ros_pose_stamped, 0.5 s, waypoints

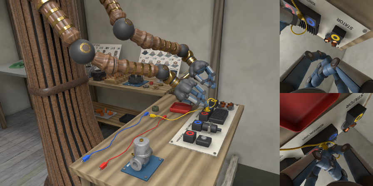R 750 204 868, 75 23 -62, 60 18 78, 0, tips 0 33 116, 8 8 172, 1 -8 151, -12 10 174. L 753 361 926, 73 -16 -66, -62 25 -74, 0, tips 0 -33 117, 9 -4 176, 0 8 151, -4 0 174. Base. Camera 1027 -839 1323, -51 79 -34, 85 53 -5
right_pose: {position: {x: 0.7498, y: 0.2038, z: 0.8683}, orientation: {x: 0.537, y: 0.723, z: 0.351, w: 0.256}}
right_gripper: {position: 0.0000}
right_thumb: {thumb_x: 0.0000, thumb_y: 0.0329, thumb_z: 0.1164}
right_index: {index_x: 0.0083, index_y: 0.0082, index_z: 0.1722}
right_middle: {middle_x: 0.0005, middle_y: -0.0077, middle_z: 0.1511}
right_ring: {ring_x: -0.0124, ring_y: 0.0104, ring_z: 0.1744}
left_pose: {position: {x: 0.7532, y: 0.3606, z: 0.9262}, orientation: {x: -0.530, y: 0.742, z: -0.306, w: 0.274}}
left_gripper: {position: 0.0000}
left_thumb: {thumb_x: 0.0000, thumb_y: -0.0327, thumb_z: 0.1168}
left_index: {index_x: 0.0089, index_y: -0.0042, index_z: 0.1764}
left_middle: {middle_x: -0.0005, middle_y: 0.0077, middle_z: 0.1511}
left_ring: {ring_x: -0.0045, ring_y: 0.0005, ring_z: 0.1740}
base: {forward: 0.0000, left: 0.0000, turn_left: 0.000}

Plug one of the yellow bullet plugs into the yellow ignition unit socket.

right_pose: {position: {x: 0.7548, y: 0.2043, z: 0.8740}, orientation: {x: 0.540, y: 0.725, z: 0.345, w: 0.251}}
right_thumb: {thumb_x: 0.0000, thumb_y: 0.0339, thumb_z: 0.1214}
right_index: {index_x: -0.0105, index_y: 0.0002, index_z: 0.1595}
right_middle: {middle_x: 0.0001, middle_y: -0.0191, middle_z: 0.1410}
right_ring: {ring_x: 0.0080, ring_y: 0.0001, ring_z: 0.1612}
left_pose: {position: {x: 0.7546, y: 0.3612, z: 0.9247}, orientation: {x: -0.530, y: 0.742, z: -0.306, w: 0.273}}
left_thumb: {thumb_x: 0.0000, thumb_y: -0.0345, thumb_z: 0.1216}
left_index: {index_x: -0.0035, index_y: -0.0028, index_z: 0.1690}
left_middle: {middle_x: -0.0001, middle_y: 0.0195, middle_z: 0.1400}
left_ring: {ring_x: 0.0081, ring_y: -0.0006, ring_z: 0.1657}
base: {forward: 0.0001, left: 0.0000, turn_left: 0.000}
